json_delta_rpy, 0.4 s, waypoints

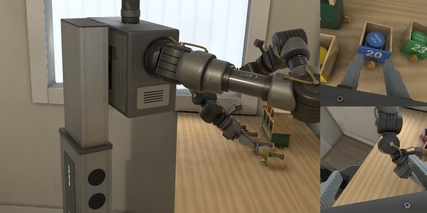R 391 -176 329, -10 78 -62, 99 12 -1, 110. L 546 -123 40, 61 -55 -56, -67 -74 0, 34. Base. Camera -557 -1207 693, 49 81 -32, 86 -51 4

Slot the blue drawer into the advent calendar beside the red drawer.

{"right": {"position": {"x": 0.0, "y": -0.4, "z": 0.0}}, "left": {"position": {"x": 9.6, "y": -7.8, "z": -21.4}, "rotation": {"roll": 0.0, "pitch": -0.1, "yaw": 0.0}}}
